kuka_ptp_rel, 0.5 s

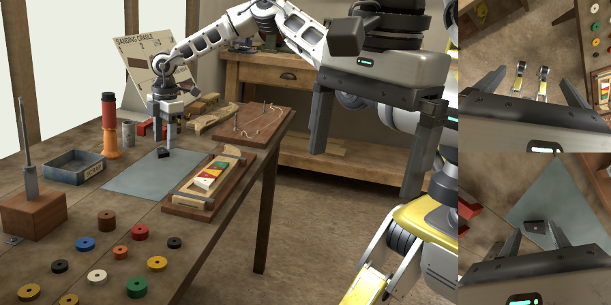R joints -8 116 -39 76 -45 58 139, 276 -652 43, 0 1 -100, -8 100 1, 56. L joints 126 20 -96 89 -57 97 -111, 401 43 277, 0 0 -100, 0 -100 0, 110. Torso joints 302. Camera 752 280 439, -55 -74 -37, -82 57 7

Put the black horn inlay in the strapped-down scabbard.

R: PTP_REL {A1 -1.95, A2 -2.00, A3 0.91, A4 -0.39, A5 -1.00, A6 -1.83, A7 0.40}
